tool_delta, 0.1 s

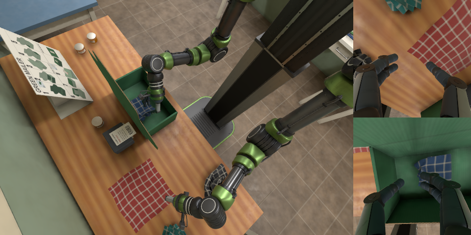R -42 782 314, -24 94 -25, -58 6 81, 33, tips 0 -25 145, 12 25 147, -12 25 147. L 106 812 -116, -7 100 -5, -97 -6 23, 59, tips 0 39 146, 12 -37 147, -12 -37 147. Base. Camera 934, 11 94 32, 99 -12 0

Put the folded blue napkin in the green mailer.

R497502507499497500501t500499500i500500500m500501500 L500500500500500500501t500500500i500500500m500500500 B500500500
